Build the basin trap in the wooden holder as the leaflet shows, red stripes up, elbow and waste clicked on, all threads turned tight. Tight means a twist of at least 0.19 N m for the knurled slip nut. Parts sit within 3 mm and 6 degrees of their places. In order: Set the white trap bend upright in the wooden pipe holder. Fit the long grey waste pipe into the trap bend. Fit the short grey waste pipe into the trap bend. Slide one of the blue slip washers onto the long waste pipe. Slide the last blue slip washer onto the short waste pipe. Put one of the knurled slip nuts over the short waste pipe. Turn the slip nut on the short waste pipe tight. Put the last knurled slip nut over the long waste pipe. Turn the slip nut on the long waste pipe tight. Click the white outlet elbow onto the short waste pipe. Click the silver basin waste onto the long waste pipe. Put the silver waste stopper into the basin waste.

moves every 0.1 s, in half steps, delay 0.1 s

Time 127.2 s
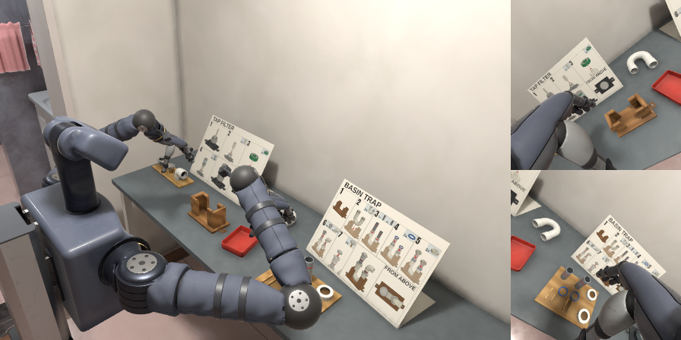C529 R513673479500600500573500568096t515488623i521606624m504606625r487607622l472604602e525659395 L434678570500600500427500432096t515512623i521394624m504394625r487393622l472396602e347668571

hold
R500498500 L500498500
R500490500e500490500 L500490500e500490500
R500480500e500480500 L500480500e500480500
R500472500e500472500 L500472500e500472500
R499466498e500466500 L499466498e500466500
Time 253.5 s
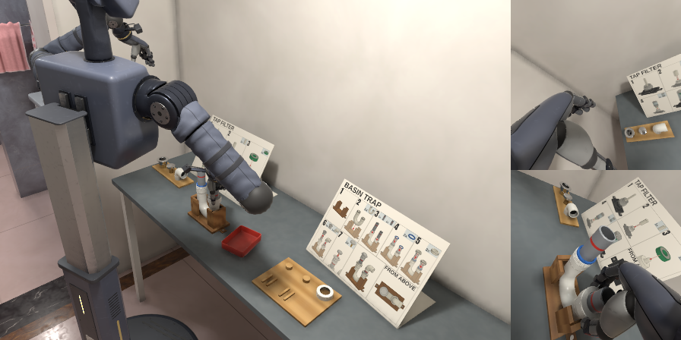C529 R466716576499600499510501599047t514514624i524575625m506577626r490542557l478542551e503652482 L389613652500600500451500413096t515512623i521394624m504394625r487393622l472396602e306603626

R500498500500606497500
R500496500499604496500
R500498500498604497500e366560549
R498498501499606498500
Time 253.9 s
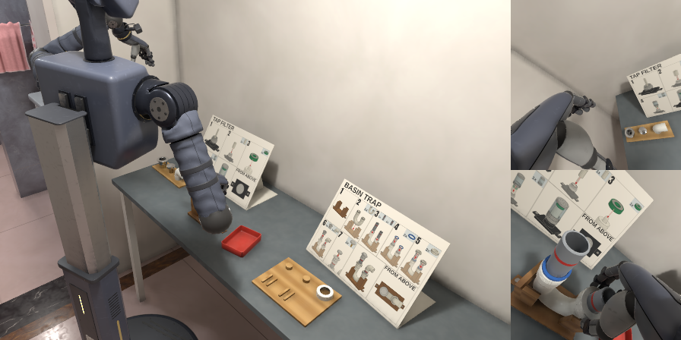C529 R466716576499600500578501563047t515514624i524575625m506576626r490542557l478542551e476670481 L389613652500600500451500413096t515512623i521394624m504394625r487393622l472396602e306603626

R497498500499592498500e408530567
R497498500498566497500
R498498501498538497500
R497498500499516498500
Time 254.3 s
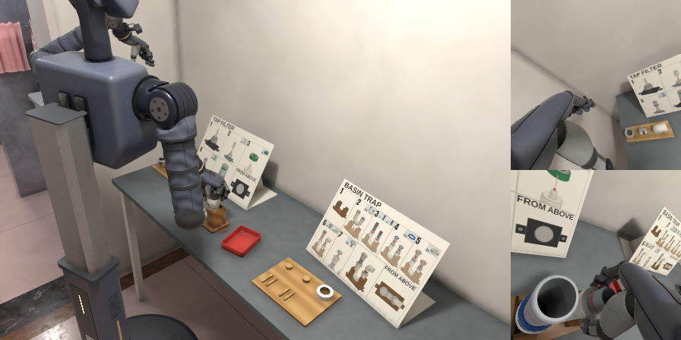C529 R466716576500600500600500506047t515514624i524575625m506576626r490542557l478542551e454677494 L389613652500600500451500413096t515512623i521394624m504394625r487393622l472396602e306603626

hold
R499498498
hold
Rt501509499i500496499m500495498
R500496500500496500500t500501500i500499500m500499500
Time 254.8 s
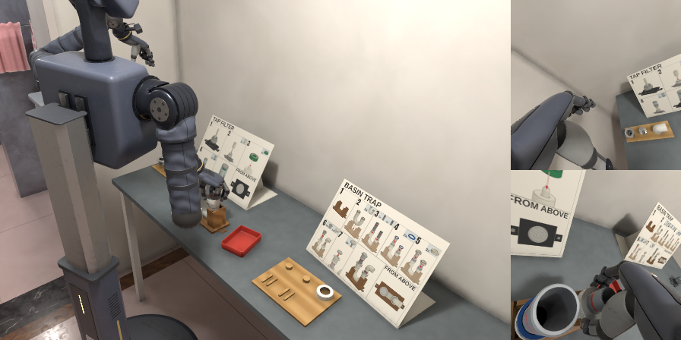C529 R466716576500600500600500505047t515514624i524575625m506576626r490542557l478542551e453677495 L389613652500600500451500413096t515512623i521394624m504394625r487393622l472396602e306603626

R500496500500490500500t500499500i500501500m500501500
R502496499501480502500t500498500i500503500m500503500
R502498499501458502500t499497500i500504500m500504500e550490467
R502500499500424500500t499494500i500508500m500508500r500500502l500499501
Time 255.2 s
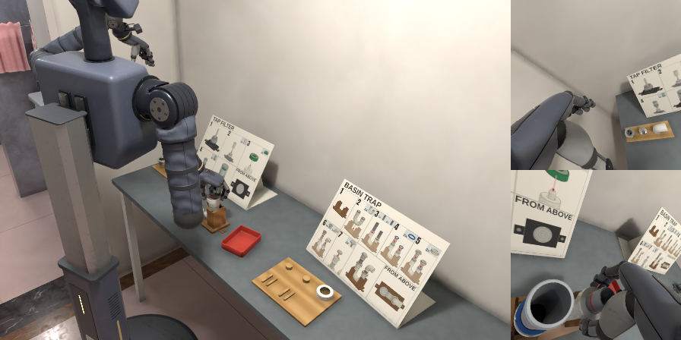C529 R466716576500600500599500513051t516511624i524577625m506578626r490542557l478542551e456677493 L389613652500600500451500413096t515512623i521394624m504394625r487393622l472396602e306603626

R502500499500400500500t500496500l500500503
R499500498501392502500t500499500r500498506l501498505e629446445
R499498498501392502500r500499504l500499503
R500498500498392501500
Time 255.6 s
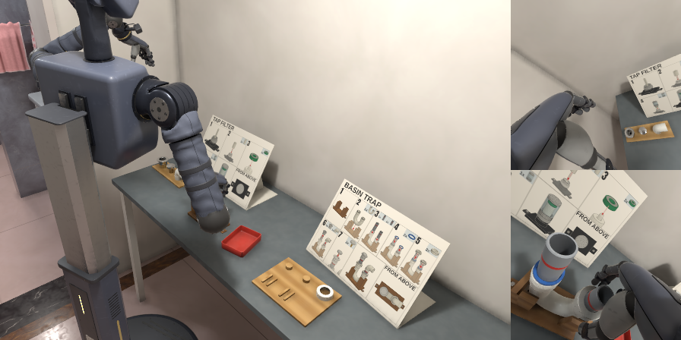C529 R466716576501600500570500572063t515507624i524585625m506585625r490541560l478541554e478669482 L389613652500600500451500413096t515512623i521394624m504394625r487393622l472396602e306603626

R500500500500392503500t500501500r500500502l501499503e628410501
R498500501500390503500
R500498500500396503500r500500502
R503498500502410503500r500500502l500500502
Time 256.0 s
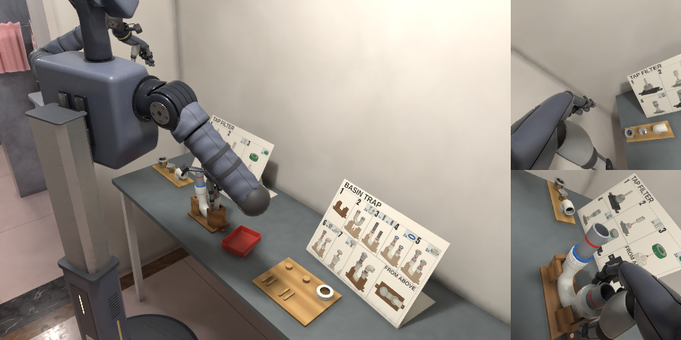C529 R465716576501600499495501600062t515508624i524585625m506586625r490541563l479539558e505652483 L389613652500600500452500413096t515512623i521394624m504394625r487393622l472396602e306603626

R504498499502418503500r500500502l500500501
R503498500500422503500
R504498502498424501500
R502500503500426500500
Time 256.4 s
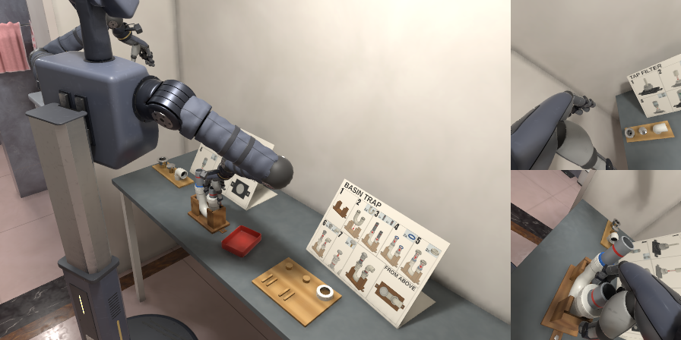C529 R466716575501600500436501577062t515508624i524585625m506586625r490541566l479539560e518637494 L389613652500600500452500413096t515512623i521394624m504394625r487393622l472396602e306603626

R500500503501420502500
R500498503500410503500
R498498501498402501500e489506581
R498498501498396501500
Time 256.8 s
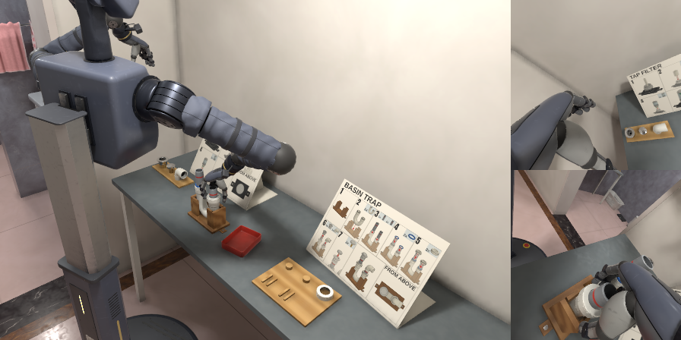C529 R466716575501600500402501518062t515508624i524585625m506586625r490541566l479539560e519635511 L389613652500600500451500413096t515512623i521394624m504394625r487393622l472396602e306603626

R498498504498394501500
R498498504497392500500e471502597
R498500501499392498500
R500500500499392498500
